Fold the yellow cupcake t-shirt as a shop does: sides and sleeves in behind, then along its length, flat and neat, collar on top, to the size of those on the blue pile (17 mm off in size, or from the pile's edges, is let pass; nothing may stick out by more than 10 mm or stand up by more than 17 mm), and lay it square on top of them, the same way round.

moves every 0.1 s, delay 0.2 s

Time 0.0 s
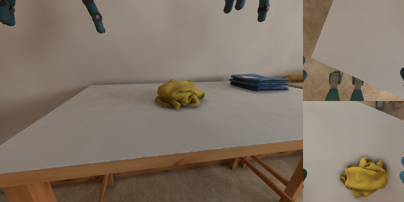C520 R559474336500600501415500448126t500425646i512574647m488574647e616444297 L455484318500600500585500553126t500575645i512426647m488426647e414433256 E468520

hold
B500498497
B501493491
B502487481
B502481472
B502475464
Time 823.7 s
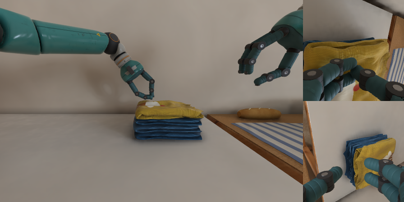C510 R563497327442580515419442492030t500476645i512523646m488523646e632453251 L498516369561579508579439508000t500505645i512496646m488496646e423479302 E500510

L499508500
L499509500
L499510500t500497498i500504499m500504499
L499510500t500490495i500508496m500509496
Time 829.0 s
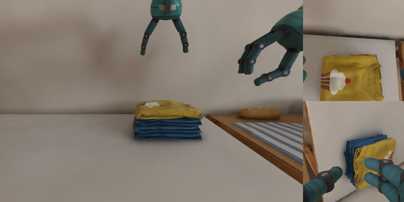C510 R563497327442580515419442492030t500476645i512523646m488523646e632453251 L511475362502585552600498500126t500575645i512426647m488426647e445441299 E500510

hold
R500499498500501499500t500491500i500509500m500509500 L496500497
R500498497500501497500t500483500i500517500m500517500 L493500493
R499497497501501497500t500476500i500524500m500524500 L490499491499500500500
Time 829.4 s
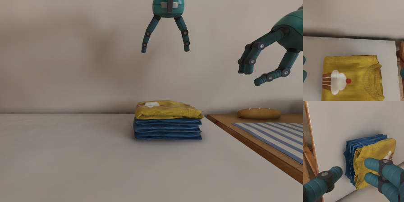C510 R563497327442580515419442492030t500476645i512523646m488523646e632453251 L512474361501585553600499500126t500575645i512426647m488426647e446441298 E500510

R499497497501501497500t500473500i500527500m500527500 L489500491498500500500
R500497496500501496500t500480500i500521500m500521500 L488500491498499500500
R500497495500501496500 L489501489498500500500
R499497496501501496500 L488500488498500500500
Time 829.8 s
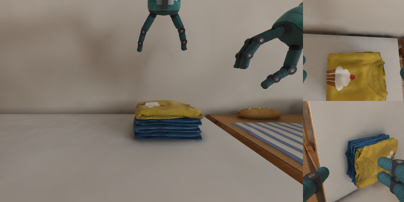C510 R563496325445582516416446493076t500453646i512545647m488545647e632452250 L508473358501586552600499500126t500575645i512426647m488426647e441440298 E500510

R499497496501502496500 L486500488498500501500
R499496495500502496500 L485501487498500501500
R500495495500501495500 L485501487498500500500
R499495495501501495500 L485501486497500500500
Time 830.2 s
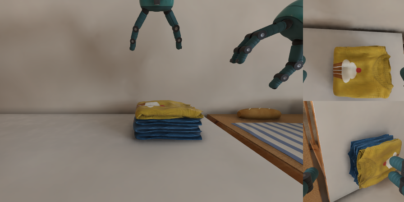C510 R563495324451585518413451494099t500442646i512557647m488557647e632451250 L502474353500587549600500500126t500575645i512426647m488426647e435440298 E500510

R499496495501502495500 L484501485497500500500
R499496495501502495500 L484501485498500500500
R499495495500501495500 L484501485498499500500
R498495494500501495500 L484501485497499500500
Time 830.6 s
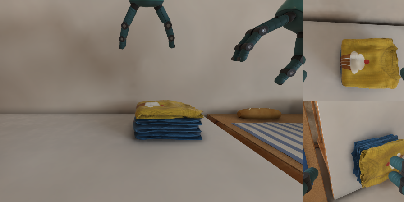C510 R563493321458588520410457496099t500441646i512558647m488558647e632450249 L496474346500589546600500500126t500575645i512426647m488426647e427440296 E500510

R498495495501502494500 L483501485497500500500
R498495495501502494500 L483502484497500500500
R498495495500501495500 L484503484497500501500
R498495495500501495500 L484503485497500501500
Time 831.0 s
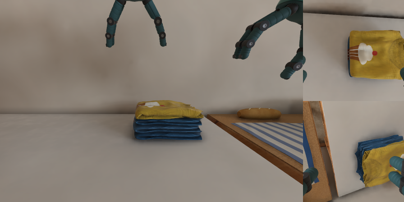C510 R562491319465591522406465498099t500441646i512558647m488558647e631449250 L488475340500590544600500501126t500575645i512426647m488426647e419440294 E500510

R499495495501502495500t500496500i500504500m500504500 L484504485497500500500
R498495495501502495500t500487500i500512500m500513500 L484504485497500500500
R498495496501501495500t500485500i500515500m500515500 L485504485497500500500
R497496496501500495500i500512500m500512500 L486504486497500500500
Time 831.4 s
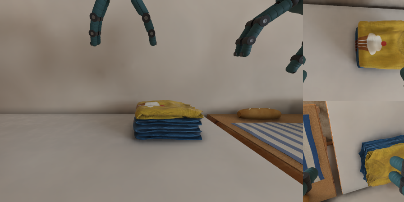C510 R562489317473593524404472500101t500441646i512558647m488558647e631448251 L481476333500592540600500501126t500575645i512426647m488426647e411440292 E500510

R497496496501500495500t500495500 L486505486
R496495496500500495500t500498500i500501500m500501500 L486505487498500500500
R496495497501500495500 L487505487497500500500e485499491
R496496497501500496500 L488505488
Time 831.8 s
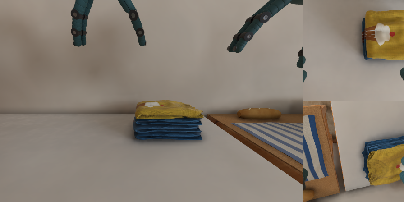C510 R561487315481595526402480500126t500426646i512574647m488574647e629447254 L475478326500593537600500501126t500575645i512426647m488426647e404441289 E500510

R496496497500500496500 L489504489498500500500
R496497497500500496500 L490504490498500500500
R496496498501500497500 L490504491498500500500
R497497498501500497500 L491505491498500500500
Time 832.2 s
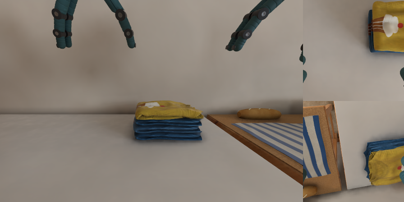C510 R559485314487596527401486500126t500425646i512574647m488574647e627446257 L469480321500594534600500501126t500575645i512426647m488426647e399442285 E500510

R498497498500500497500 L493503492
L496502495499500500500
R499500499
hold
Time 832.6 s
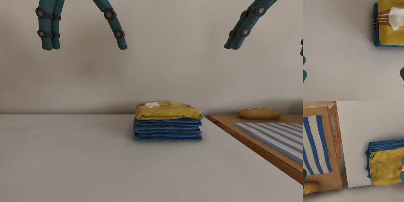C510 R558484313492596528400491500126t500425646i512574647m488574647e626445259 L466482317500595532600500500126t500575645i512426647m488426647e395443283 E500510

R500500500
hold
hold
hold
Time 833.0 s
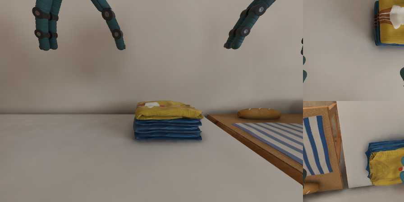C510 R558483313492596527400491500126t500425646i512574647m488574647e626445260 L465482316500595531600500501126t500575645i512426647m488426647e394443282 E500510

hold
hold
hold
hold
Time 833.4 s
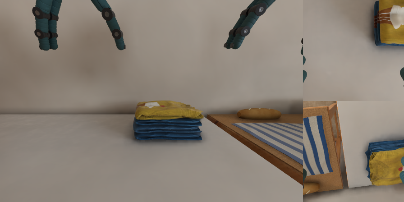C510 R558483313492596527400491500126t500425646i512574647m488574647e626445260 L465482316500595531600500501126t500575645i512426647m488426647e394443283 E500510

done
